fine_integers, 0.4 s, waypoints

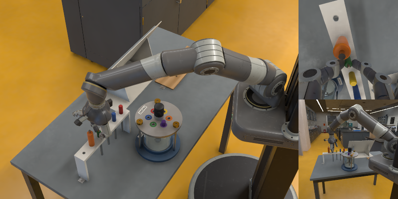R 682 243 176, 7 -5 -100, 78 -62 8, 13, tips 0 -20 176, 30 123 158, 0 17 178, -30 123 158. Base. Camera 291 1197 1431, 13 -67 -73, -98 -19 0
68222,24339,17609,27625,13303,555,1340,0,-1967,17577,3034,12328,15810,0,1703,17823,-3034,12348,15799,0,0,0

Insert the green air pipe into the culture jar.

68231,24365,19820,27627,13303,554,0,0,-891,17098,3034,11004,16846,0,-45,17051,-3034,11019,16842,2,3,-2
